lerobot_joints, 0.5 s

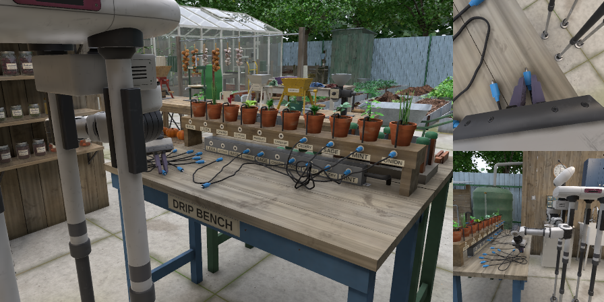R joints -104 82 92 106 -110 -98 104, 517 271 18, -16 -46 -87, -95 32 0, 12. Torso joints 612. Base. Camera -272 -782 438, 71 65 -26, 67 -74 -1
{"j1.pos": -103.5, "j2.pos": 81.7, "j3.pos": 92.5, "j4.pos": 105.6, "j5.pos": -109.7, "j6.pos": -97.9, "j7.pos": 104.3, "grip.pos": 11, "t1.pos": 612.0, "forward.pos": 0.0, "left.pos": 0.0, "turn_left.pos": 0.0}

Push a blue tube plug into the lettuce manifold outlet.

{"j1.pos": -102.0, "j2.pos": 85.2, "j3.pos": 87.5, "j4.pos": 104.1, "j5.pos": -115.5, "j6.pos": -92.9, "j7.pos": 88.2, "grip.pos": 0, "t1.pos": 611.3, "forward.pos": 0.0, "left.pos": 0.0, "turn_left.pos": 0.0}
